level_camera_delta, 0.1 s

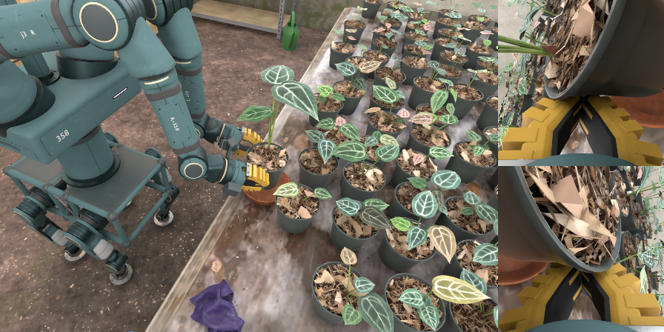R 52 613 525, 88 47 10, 48 -86 -20, 0. L 46 616 658, 93 35 -13, -37 90 -24, 0. Camera 1305, 2 72 69, 100 -3 0

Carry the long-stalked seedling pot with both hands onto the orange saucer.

R500501505500499500501 L500498495500501500501
